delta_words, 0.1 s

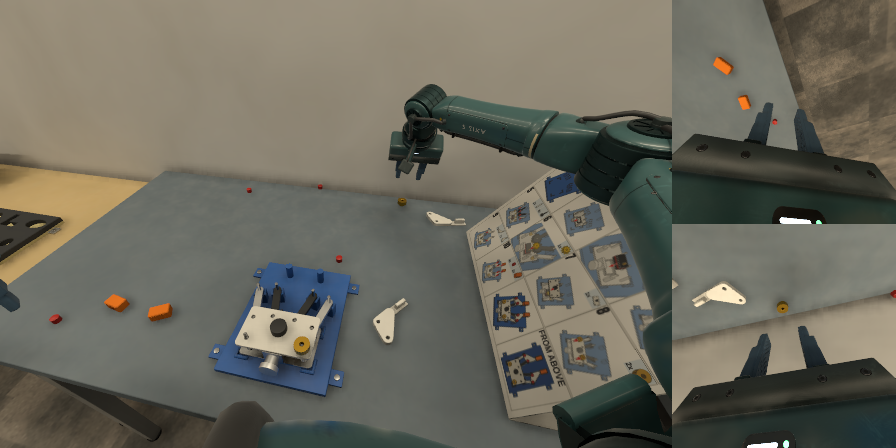R 184 351 616, 9 91 42, -98 0 20, 40. L -450 313 198, 0 100 0, -71 0 -71, 31. Base. Head -17 40. Camera 483, 0 64 76, 100 0 0

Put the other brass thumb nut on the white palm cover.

R right 8 down 41 away 35 tipaway 4 tipright 1 L right 0 tipaway 0 B500500500 E501500
